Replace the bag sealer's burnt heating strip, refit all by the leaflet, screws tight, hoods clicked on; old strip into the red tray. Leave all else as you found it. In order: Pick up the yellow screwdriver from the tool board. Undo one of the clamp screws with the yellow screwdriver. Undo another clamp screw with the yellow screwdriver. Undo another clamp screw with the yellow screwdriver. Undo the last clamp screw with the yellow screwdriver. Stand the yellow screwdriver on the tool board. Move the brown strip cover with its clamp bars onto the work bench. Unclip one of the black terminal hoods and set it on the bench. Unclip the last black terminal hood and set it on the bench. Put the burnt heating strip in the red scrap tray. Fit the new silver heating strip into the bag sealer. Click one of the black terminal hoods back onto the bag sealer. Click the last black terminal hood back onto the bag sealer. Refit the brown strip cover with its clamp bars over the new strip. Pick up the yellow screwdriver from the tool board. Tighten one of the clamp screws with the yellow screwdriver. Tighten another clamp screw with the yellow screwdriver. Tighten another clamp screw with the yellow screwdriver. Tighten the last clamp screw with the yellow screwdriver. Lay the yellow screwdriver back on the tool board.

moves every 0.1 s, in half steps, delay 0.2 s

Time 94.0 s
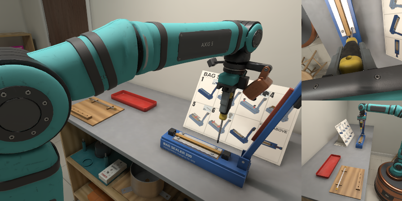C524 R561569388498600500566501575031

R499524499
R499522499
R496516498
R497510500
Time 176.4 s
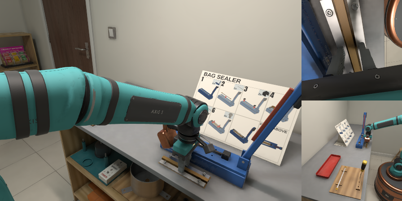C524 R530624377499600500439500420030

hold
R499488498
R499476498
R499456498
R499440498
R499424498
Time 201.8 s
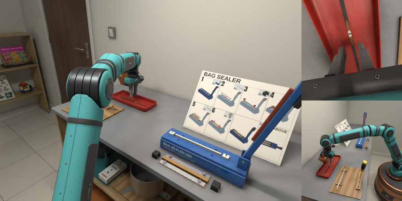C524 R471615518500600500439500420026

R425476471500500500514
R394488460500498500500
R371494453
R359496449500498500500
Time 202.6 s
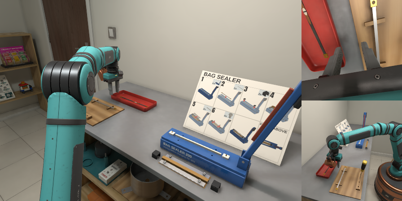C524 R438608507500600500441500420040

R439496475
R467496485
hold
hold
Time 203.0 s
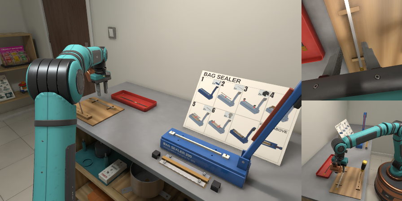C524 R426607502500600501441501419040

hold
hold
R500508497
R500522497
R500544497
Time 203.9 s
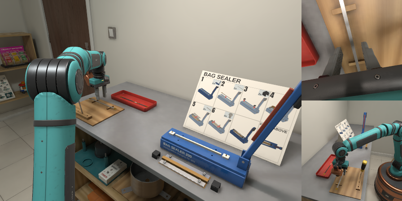C524 R425615502500600500441500419040

R500526497500500500500
hold
hold
hold
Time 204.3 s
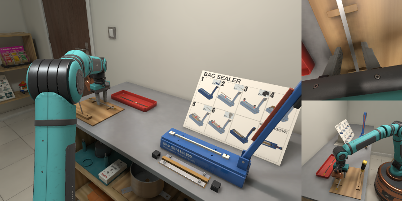C524 R425622502500600500441500419040

R500496497500500500460
hold
hold
hold
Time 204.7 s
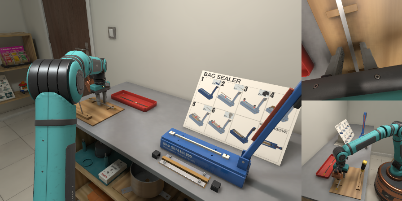C524 R425623502500600500441500419023

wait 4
R500492497
R500484497
R500468497
R502452499
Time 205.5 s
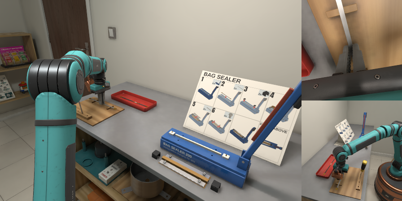C524 R425622502500600500441500419007

R503430498
R507414493
R522416479
R539432462
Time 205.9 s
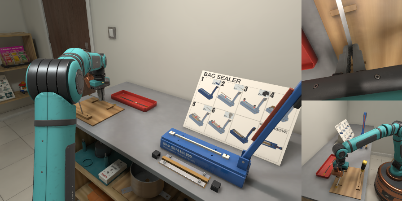C524 R425615502500600500441500419007

R567458439
R589476418
R606490404
R614494395
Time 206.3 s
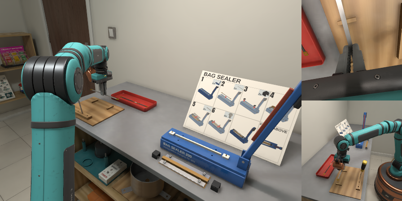C524 R434605494500600500441500419007

R617496393
R619496392
R618496390499502498500
R618498390
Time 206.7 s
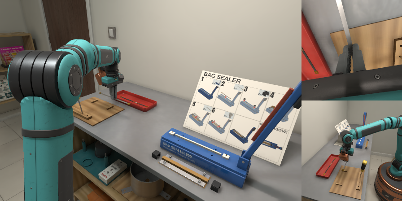C524 R450604480499600500441500419007

R618498390
R620498390
R620496389
R620496389
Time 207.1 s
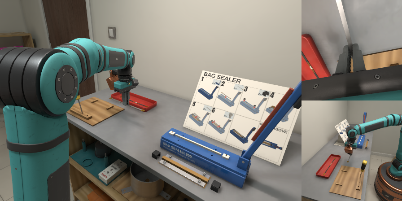C524 R472604460500600500441500419007

R618498390
R619498392499502498500
R619498392
R619498392
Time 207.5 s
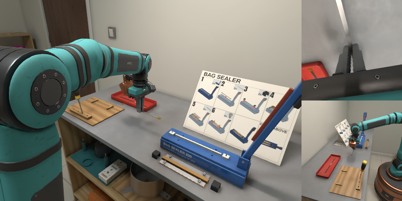C524 R491604443499600500441500420007

R619496391
R618496391
R618496391
R618498391499502498500
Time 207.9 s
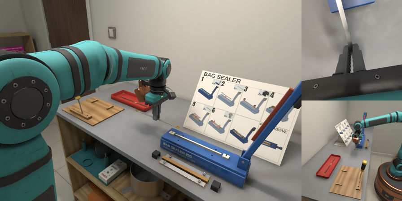C524 R510604426499600500440500420007

R618498391
R617496392
R609498399
R598498410
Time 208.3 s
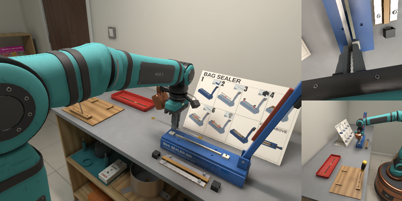C524 R527604411499600500439500420007

R575502433
R552504453
R528506474
R513506487
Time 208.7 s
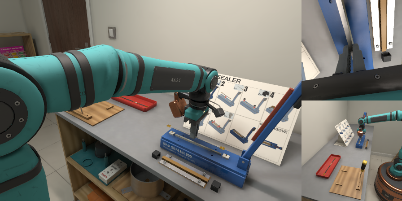C524 R543605396500600500439500421007

hold
R499500498
hold
hold
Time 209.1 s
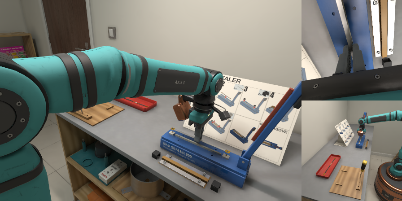C524 R544606395500600500439500420007

hold
hold
R496498501
hold
hold
R496496498
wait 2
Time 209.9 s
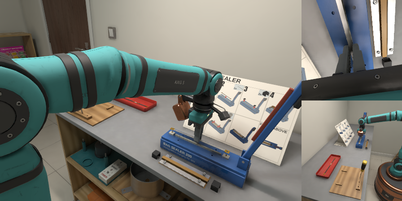C524 R544606395500600500439500421007

R497500500
R497504500
R499506498
R499508498
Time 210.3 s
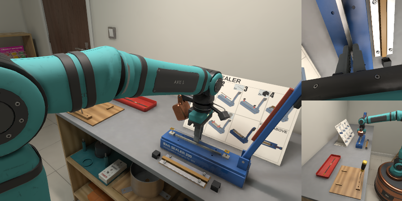C524 R544606395500600500439500420007

R499508498
R497510500
R497510500
R499508498
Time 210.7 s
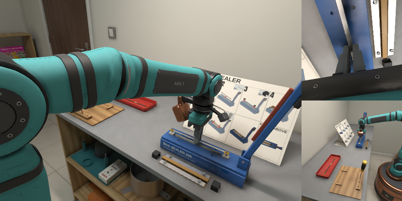C524 R544608395500600500439500420007

R499506498
R499504498
hold
hold
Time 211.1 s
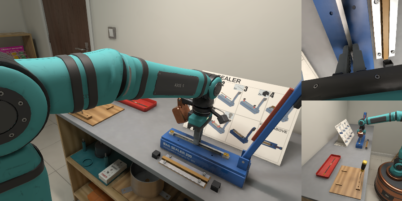C524 R544609395500600500439500420007

hold
R497498500500500500537
hold
hold
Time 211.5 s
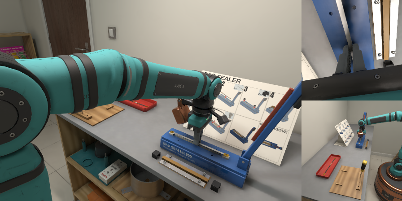C524 R544610395500600500439500420015

hold
R498494497
R498486497
R498472497
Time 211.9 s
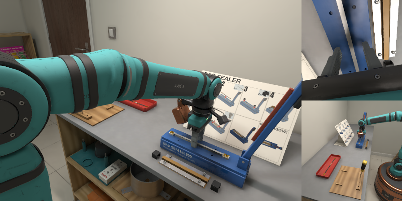C524 R544610395500600500439500420044

R499450498
R499432498
R497432500
R497446500
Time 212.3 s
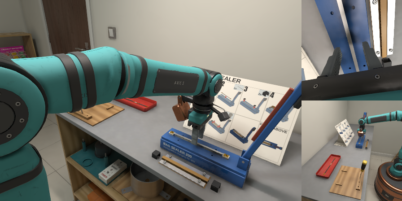C524 R544603395500600500439500420044

R497466500
hold
hold
hold
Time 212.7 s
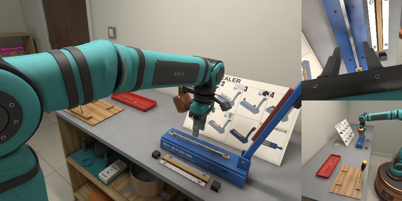C524 R544597395500600500439500420044

hold
R500500487499500498500
R504502472495500494500
R507508444489500486500
R512512417486500478500
R517516387480500470500
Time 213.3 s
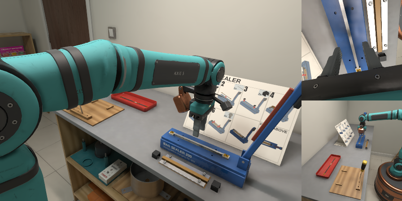C524 R544597392501600498439500420044

R522518370474500467500
R519518370474500467500
R517522384477500470500
R513536412482500476500
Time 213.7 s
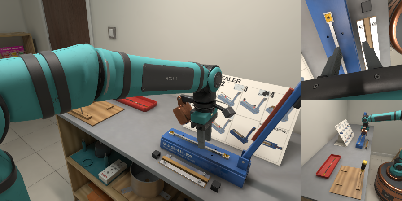C524 R547600375517598487439500421044

R508554441488500484500
R504562469493500490500
R502558486
R500538493
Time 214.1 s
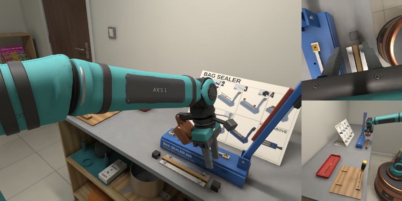C524 R550607361528593478439500421044

hold
hold
hold
hold
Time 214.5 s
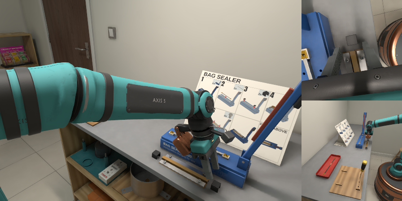C524 R550613360530593477439500421044

R500506497
R504516495
R508534491
R513546487
R515548486
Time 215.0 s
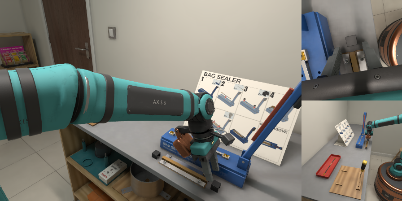C524 R550616360530593477439500421044

R513542487
R508528491500500500500
R504518495
hold
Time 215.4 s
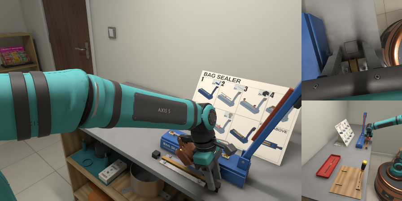C524 R553623358530593477439500421044

hold
hold
R499498498500500500460
R499498498500500500460
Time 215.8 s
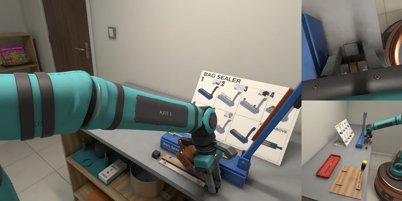C524 R553624358529593477439500421044

R499498498500500500471
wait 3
R499486498
R499470498
R499440498
